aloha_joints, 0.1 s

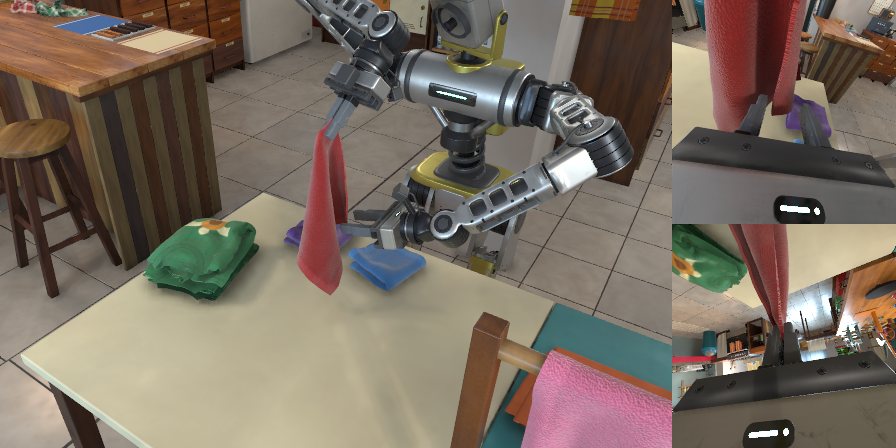R joints 139 16 -111 96 -89 78 -92, 513 -54 1213, 69 -14 -71, 20 98 0, 3. L joints 105 31 -132 97 -137 -32 46, 470 -25 1004, 9 -96 -26, -100 -9 0, 46. Torso joints 414. Base. Camera 1286 509 1659, -68 -48 -56, -58 81 1
[1.826, 0.546, -2.311, 1.686, -2.393, -0.560, 0.797, 0.41, 2.419, 0.277, -1.941, 1.672, -1.559, 1.354, -1.609, 0.03, 0.414, 0.000, 0.000, 0.000]

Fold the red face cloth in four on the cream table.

[1.797, 0.508, -2.282, 1.665, -2.372, -0.532, 0.782, 0.41, 2.419, 0.278, -1.941, 1.673, -1.560, 1.353, -1.611, 0.02, 0.414, 0.000, 0.000, 0.000]
